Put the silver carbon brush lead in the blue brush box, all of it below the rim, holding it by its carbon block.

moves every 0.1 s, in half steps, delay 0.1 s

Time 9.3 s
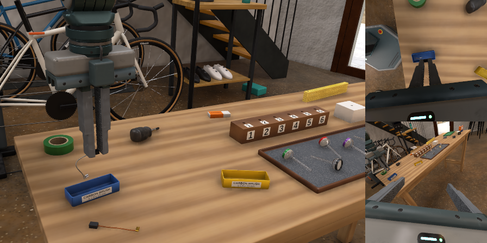C524 R528549273519540590586538465128e452577197 L468577388500600500579499561012e417497456

hold
hold
hold
hold
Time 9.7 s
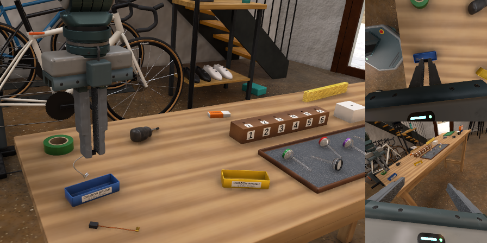C524 R528549272519540590586538465128e452577197 L467577388500600500579500561012e417497455

hold
hold
hold
hold
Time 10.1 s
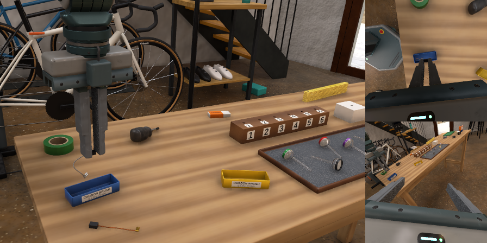C524 R528549272519540590586538465128e452577197 L467577388500600500579500561012e417497456

hold
hold
L500504500
L501512498
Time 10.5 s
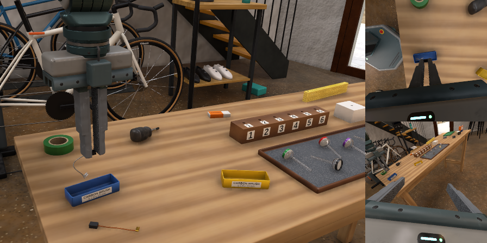C524 R528549272519540590586538465128e452577197 L467577388500600500579500561012e417497456

L503524500
L503534500
L501540498
L501544498498500499500
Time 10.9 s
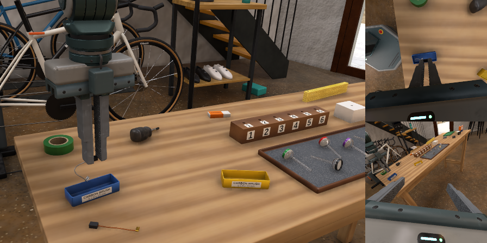C524 R528549272519540590586538465128e452577197 L468581388500600501579500561012e419498455

L500542500
L500540500
L500536503
L502532501
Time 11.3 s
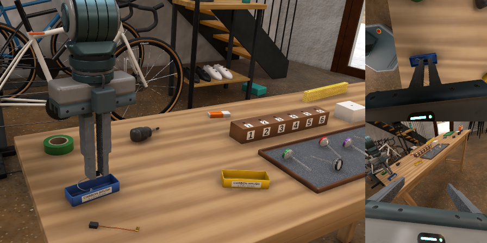C524 R528549273519540590586538465128e452577197 L468589388500600500579500561012e421500455

L499526502
L500520500
L498512499
L498506499
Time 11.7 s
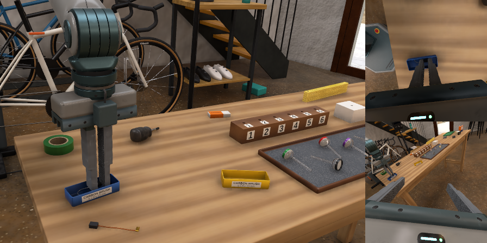C524 R528549272519540590586538465128e452577197 L469594389500600500579500561012e422501455

hold
hold
hold
L497498500500500500510
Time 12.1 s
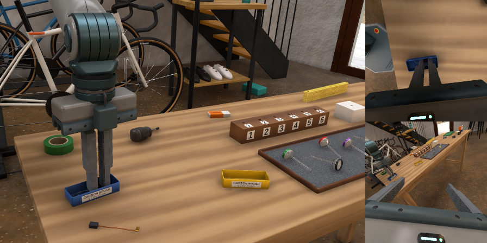C524 R528549272519540590586538465128e452577197 L469595389500600500579500561012e422502455

L497498500500500500509
hold
hold
L498494499
L498486499
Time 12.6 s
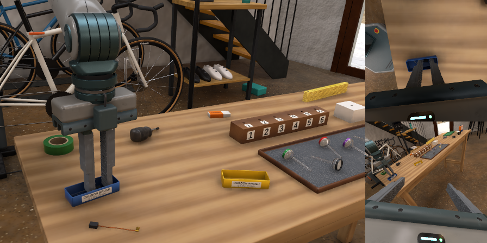C524 R528549272519540590586538465128e452577197 L469595389500600500579500561021e422502455

L498472499
L498454499501500498500
L496434499504500498529
L497416498506500495500e489460491
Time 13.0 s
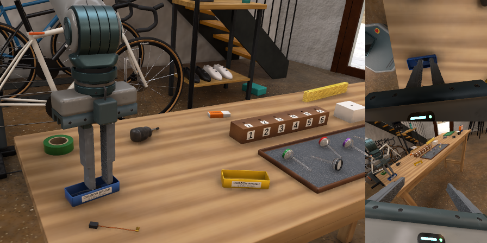C524 R528549272519540590586538465128e452577197 L469591389500600500579500561021e421501455

L497402498509500495500e490448487
L498396499511500493500
L497406500512500494500
L497428500509500495500
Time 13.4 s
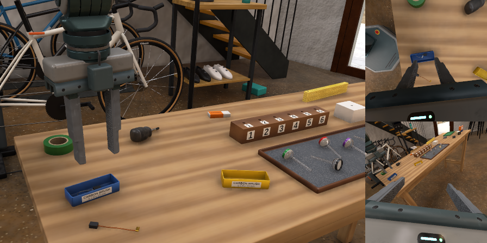C524 R528549272519540590586538465128e452577197 L469576388504600504579495561050e418493454

L496454499
hold
hold
L498496499
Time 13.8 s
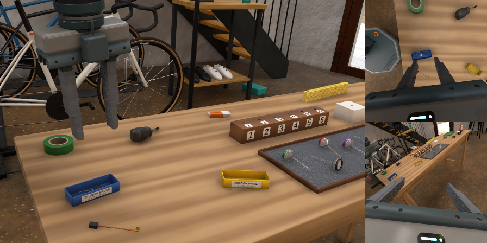C524 R528549272519540590586538465128e452577198 L469566389506599508579490561050e416487452

hold
hold
hold
hold
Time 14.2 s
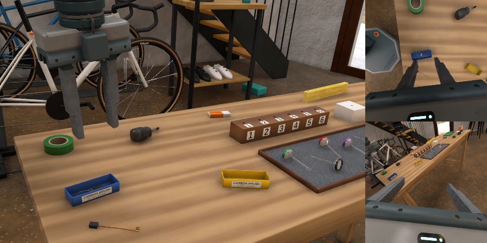C524 R528549272519540590586538465128e452577197 L469566389506599508579490561050e417486452

hold
hold
hold
hold
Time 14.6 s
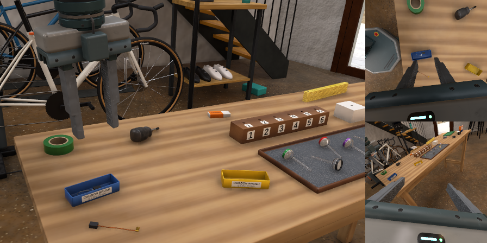C524 R528549272519540590586538465128e452577197 L469566389506599508579490561050e417486452

hold
hold
hold
hold
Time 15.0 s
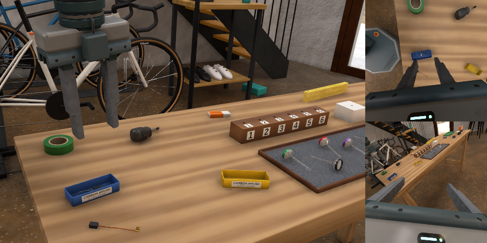C524 R528549272519540590586538465128e452577197 L469566389506599508579490561050e417486452

done
